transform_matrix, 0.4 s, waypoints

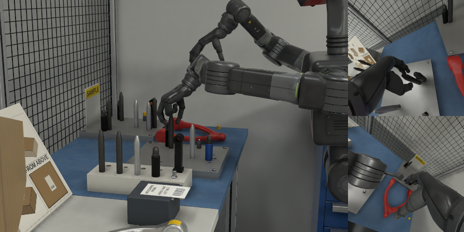R 453 -275 315, 0 0 -100, 100 -1 0, 96, tips 15 -12 123, 21 106 124, 4 106 125, -13 107 122, -28 104 102. L 559 -129 126, 3 -1 -100, -91 -42 -2, 30, tips 16 -23 124, 24 -68 126, 7 -68 125, -10 -42 58, -22 -41 53. Base. Camera 157 1599 562, 21 -95 -23, -98 -22 0
right matrix: 0.009 1.000 0.000 0.453 1.000 -0.009 0.005 -0.275 0.005 0.000 -1.000 0.315; gripper: 0.096; thumb: 0.015 -0.012 0.123; index: 0.021 0.106 0.124; middle: 0.004 0.106 0.125; ring: -0.013 0.107 0.122; little: -0.028 0.104 0.102
left matrix: 0.419 -0.907 0.030 0.559 -0.908 -0.420 -0.013 -0.129 0.024 -0.022 -0.999 0.126; gripper: 0.030; thumb: 0.016 -0.023 0.124; index: 0.024 -0.068 0.126; middle: 0.007 -0.068 0.125; ring: -0.010 -0.042 0.058; little: -0.022 -0.041 0.053
base: 0.000 0.000 0.000

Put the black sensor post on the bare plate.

right matrix: 0.009 1.000 0.000 0.453 1.000 -0.009 0.004 -0.275 0.004 0.000 -1.000 0.315
left matrix: 0.419 -0.908 0.030 0.559 -0.908 -0.419 -0.013 -0.128 0.024 -0.022 -0.999 0.131; gripper: 0.036; thumb: 0.016 -0.021 0.124; index: 0.024 -0.072 0.126; middle: 0.007 -0.072 0.125; ring: -0.010 -0.041 0.063; little: -0.022 -0.040 0.058
